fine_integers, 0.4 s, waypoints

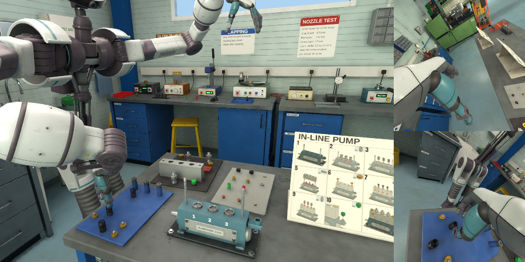R 321 -293 76, 0 0 -100, -79 61 0, 39, tips 22 28 153, 34 88 155, 9 88 155. L 635 370 638, -1 0 -100, -96 -27 1, 119, tips 21 14 152, 30 -130 154, 6 -130 154. Base. Camera 873 -817 540, -36 88 -32, 93 37 -3
32143,-29254,7587,-13846,28161,-6,3912,2152,2811,15314,3358,8757,15451,877,8770,15464,63457,37049,63834,25030,-18922,-89,11900,2148,1365,15190,2991,-12958,15360,582,-13010,15449,0,0,0

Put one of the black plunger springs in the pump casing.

32163,-29317,4504,-13854,28167,0,2395,2162,3562,15313,3359,7901,15451,875,7893,15466,63527,37028,63784,25029,-18919,-100,11900,2148,1365,15190,2991,-12958,15360,582,-13010,15449,1,-5,4
